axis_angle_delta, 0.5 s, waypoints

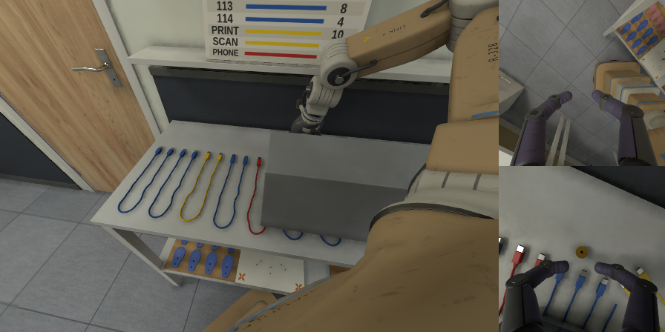R 401 -486 58, 27 -14 -95, -44 -90 1, 35, tips 0 -26 130, 0 25 130. L 318 409 223, 0 0 -100, 0 -100 0, 30, tips 0 24 146, 0 -23 147. Base. Head -37 46. Camera 94 -49 480, 56 -41 -72, -60 -80 0

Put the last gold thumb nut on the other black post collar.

right position: 0.6 -0.4 -0.5; rotation: 0.44 -0.85 0.29 1.2; gripper: 3.4; thumb: 0.0 0.0 0.0; index: 0.0 0.0 0.0
left position: 0.0 0.0 0.0; rotation: -0.44 -0.90 -0.05 0.1; gripper: 3.0; index: 0.0 0.0 0.0
head: 0.1 -0.1
